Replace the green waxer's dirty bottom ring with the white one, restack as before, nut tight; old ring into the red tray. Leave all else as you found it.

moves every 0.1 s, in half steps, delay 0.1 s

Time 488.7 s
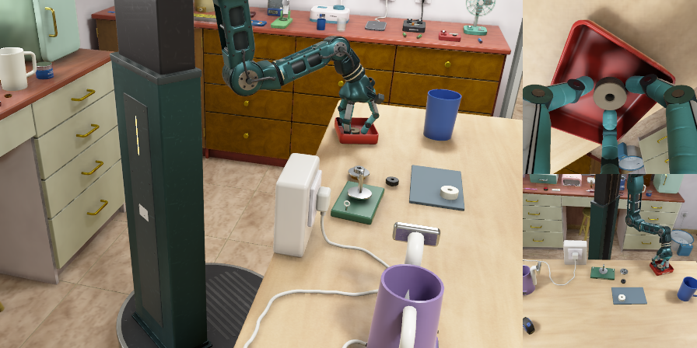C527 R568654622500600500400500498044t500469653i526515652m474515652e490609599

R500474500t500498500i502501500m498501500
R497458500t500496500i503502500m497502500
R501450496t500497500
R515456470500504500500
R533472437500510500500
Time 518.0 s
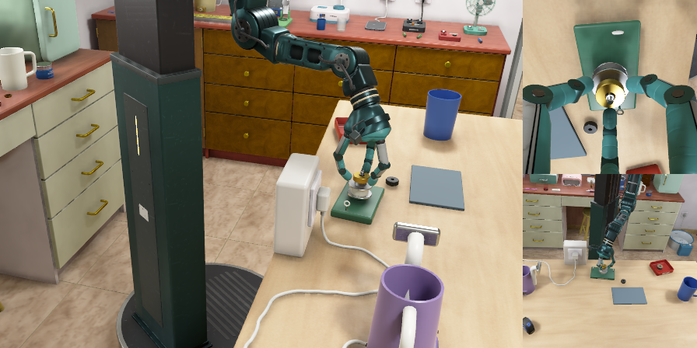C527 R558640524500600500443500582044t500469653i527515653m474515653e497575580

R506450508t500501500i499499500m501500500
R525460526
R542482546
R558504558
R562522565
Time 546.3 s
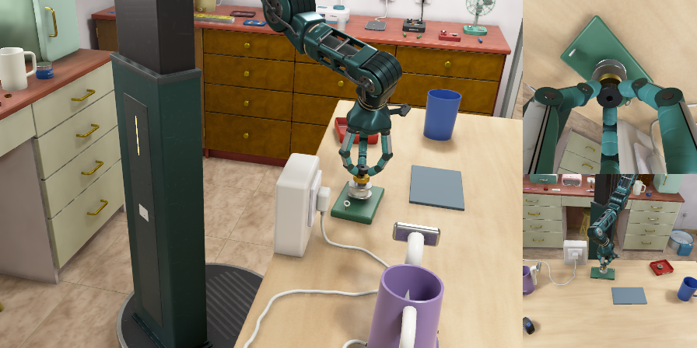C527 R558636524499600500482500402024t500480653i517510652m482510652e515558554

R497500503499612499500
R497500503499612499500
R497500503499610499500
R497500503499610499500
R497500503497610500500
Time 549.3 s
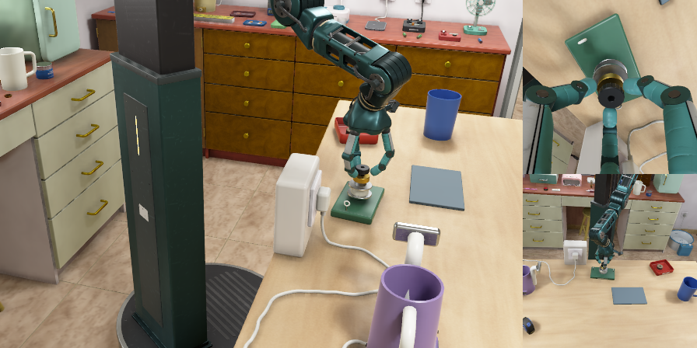C527 R557636524500600500533500406037t500474652i523513652m477514653e519555552

R501500501500396500500t500503500i498499500m503498500
R500500500500394500500t500505500i496498500m505497500
R499500501500408503500t500505500i496498500
R499500501500480503500t500505500i496498500m505497500
R501500501500556500500t500505500i496497500m501499499
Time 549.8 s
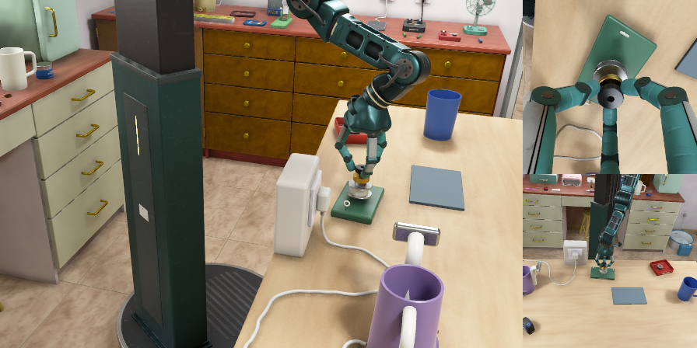C527 R557636524500600500593500464028t500478652i520511653m480512653e527551555

R500500500500596500500t500503500i495497500
R499500499500604500500t500501499i499499499m503498498
R499500499500604500500t500504498i495497497m508495497
R499500499499602499500t500505497i494497496
R499500501500602497500
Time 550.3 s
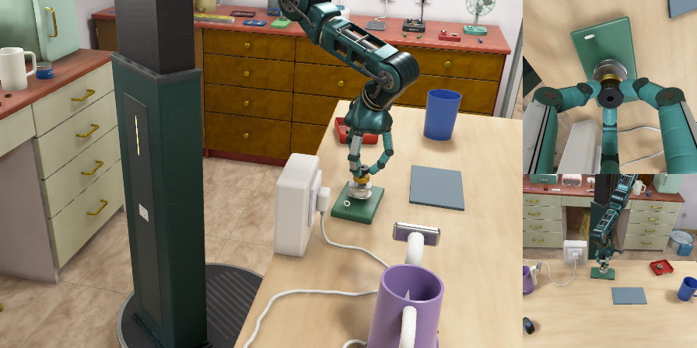C527 R558636524499600500533500406026t500480653i519511653m481511652e523552551

R499500501501604499500t500505498
R497500500501604499500
R497500500500602500500
R497500500499602499500
R497500500499604499500
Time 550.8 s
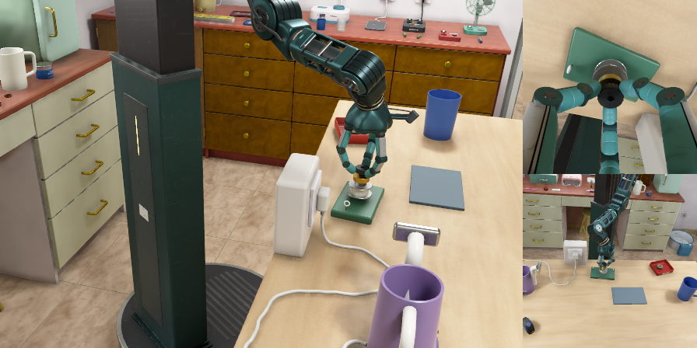C527 R558636524499600500444500417025t500480652i519511652m482511653e509564559

R497500500499604499500
R497500500500602500500
R497500503500602500500
R497500503497596500500
R499500501497562500500
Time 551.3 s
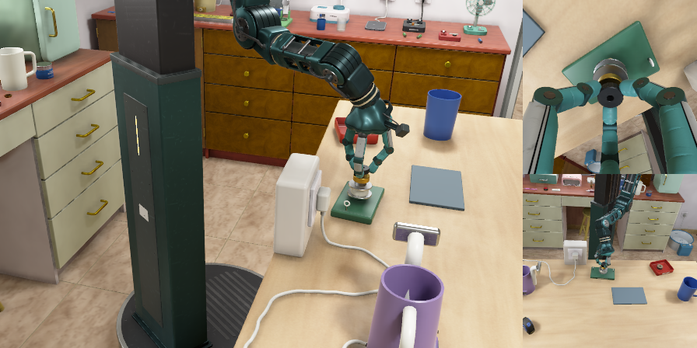C527 R558636524500600501400500497025t500480653i519511652m482510652e498572572

R499500501499524499500i494496498m505498499
hold
hold
R497502500499500501500t500511495i486491493m511494494
R497504500499504501500t500518491i478486487m520489488
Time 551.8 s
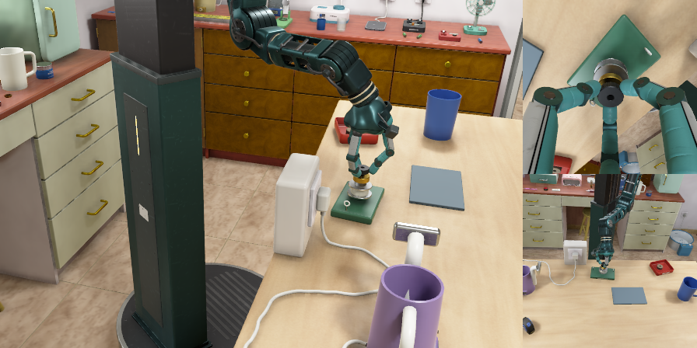C527 R558636524501600501401501515025t500479653i519511653m482510653e496574576

R499506501499518501500t500523488i473483482m526486484
R499506501500528500500i473483482
R497504500500522500500i473483483
R497504500i473483483
Ri473483483m524487485
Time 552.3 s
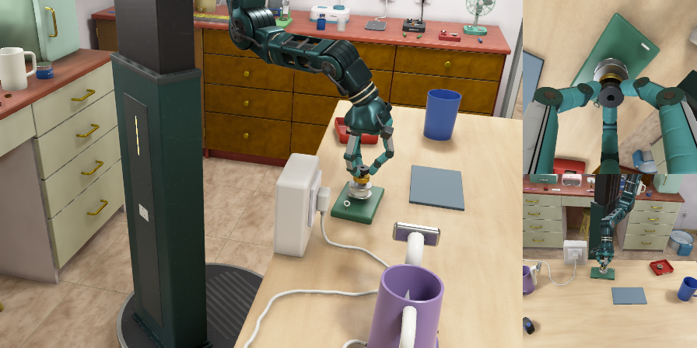C527 R558636524501600500404500528023t500481652i519511652m484509652e496574577

Ri473482482m523487485
R497504500500506500500i473482482
R496504499500520500500i473482482
R496504499500530500500i473482482m523488486
R497504497499524501500t501522489i473482482m522488487
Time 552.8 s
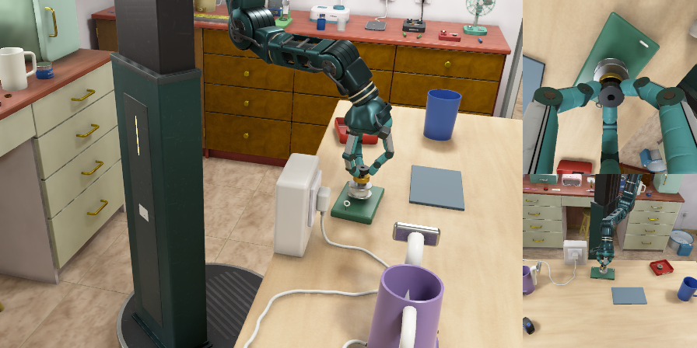C527 R558636524501600500407501537023t500480652i519511652m485509651e495575578

Rt501522489i473482482m522488487
Rt501522489i473481482m523488487
Rt501522489i473481482m523488486
Rt501517492i480485487m518490490
R497502500t500506498i493495497m507497497
R496500501t500499500i501500500m499500500
R494498500t500499500i501501500
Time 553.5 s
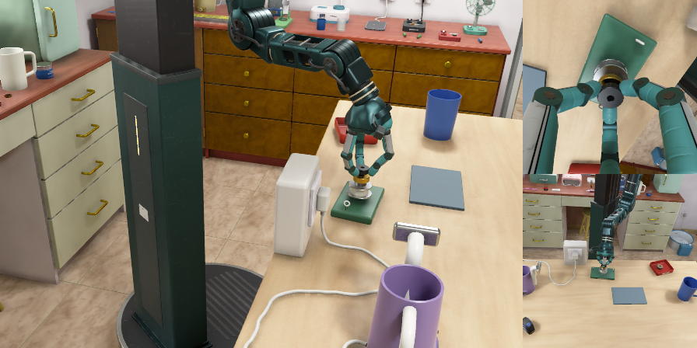C527 R558636524500600499410501543024t500480653i519511652m483510652e495575579

R496498499501500501500t500499500i502501500m499501500
Rt500499499i502501500m498501500
Rt500496499i505503500m494503500
Rt500493499i505503500m492504500
R500498500t500493499
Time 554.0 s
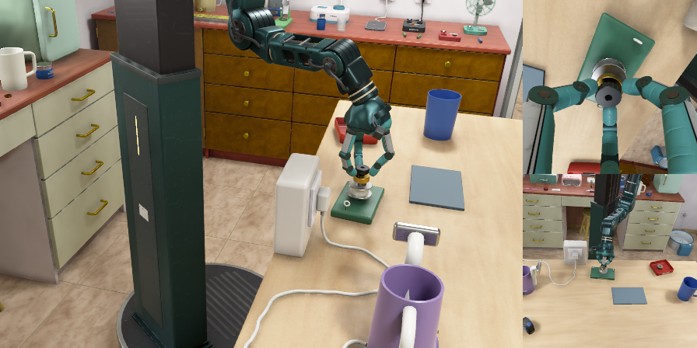C527 R557636524500600500410500543034t500475652i522513652m479512652e495575579

Rt500496500
R501492501t500497500i503502500m497502500
R500472500t500493501i507504500m493504500
R496448504497500497500t500489500i511506500m490506500
R478430520488496486500t500491500
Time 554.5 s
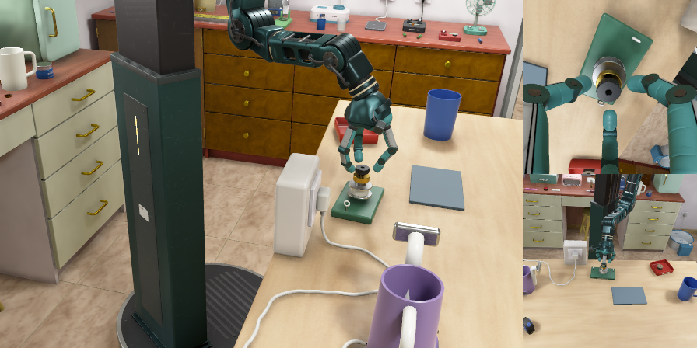C527 R557632524500600500410500543051t500465652i529517652m471517652e495575579

R461428535480494478500
R455444540477492475500
R464464535478492479500
R479484519487496488500
hold
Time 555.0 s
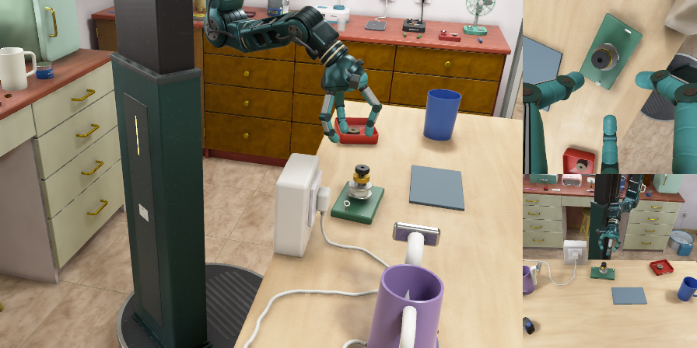C527 R549617532518597483410523536067t500458652i536521652m464521652e480578594

hold
R503502497
hold
hold
hold
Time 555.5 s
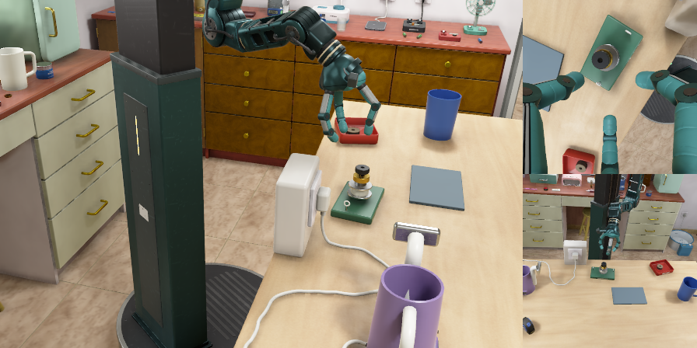C527 R549618531519597483410524536067t500458652i536521652m464521652e478578596

hold
hold
hold
hold
hold
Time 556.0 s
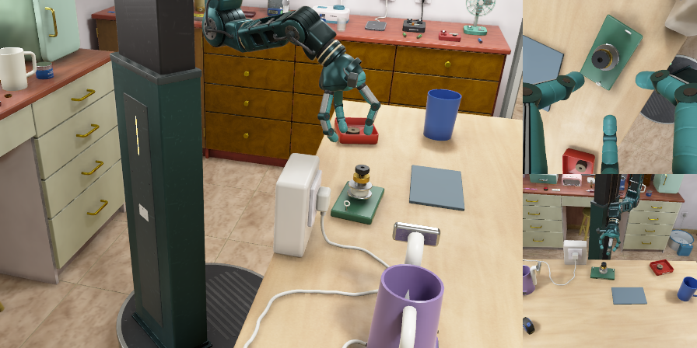C527 R549618531519597483410524536067t500458652i536521652m464521652e478578596

hold
hold
hold
hold
hold
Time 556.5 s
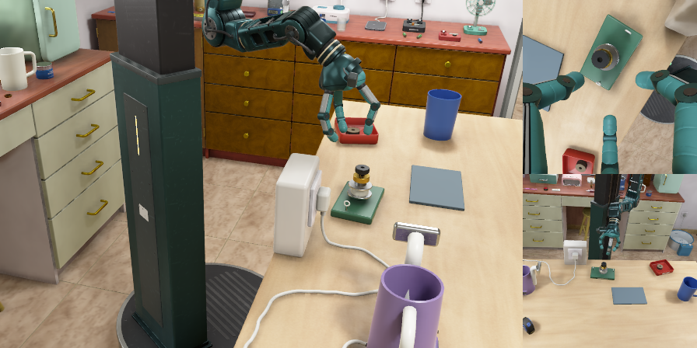C527 R549617532519597483410524536067t500458652i536521652m464521652e478578596

hold
hold
hold
hold
hold
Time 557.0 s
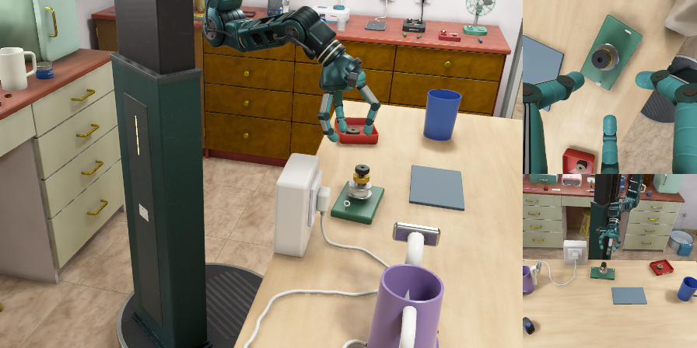C527 R549618532519597483410524536067t500458652i536521652m464521652e478578596

done
